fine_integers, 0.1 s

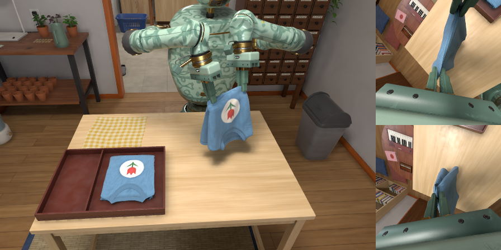R 618 -54 1051, 21 28 -94, -82 -47 -32, 7. L 552 64 1055, 35 5 -94, -80 -51 -32, 8. Base. Camera 1326 -186 1479, -80 6 -60, 6 100 2
61841,-5369,105136,-24234,13760,-685,662,55230,6360,105493,-25188,14197,-4131,773,0,0,0

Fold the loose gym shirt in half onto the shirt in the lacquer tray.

62780,-5813,105240,-23110,14722,-1272,667,57358,6540,105498,-24187,15245,-4563,599,14,16,3
